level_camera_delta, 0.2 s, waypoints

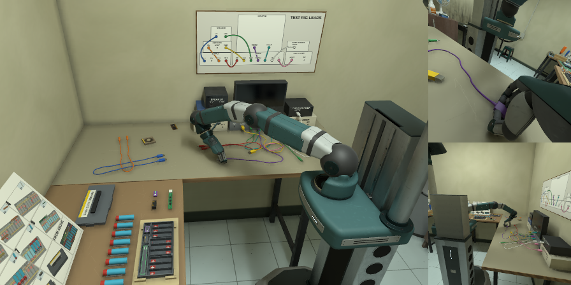R 61 817 1206, 34 93 11, 35 -2 -94, 9, tips 17 29 106, 18 62 107, 6 44 71. Base. Camera 1633, 1 51 86, 100 -2 0

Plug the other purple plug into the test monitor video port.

R500501501500500500497t500502499i500498499m500500498 B501500500
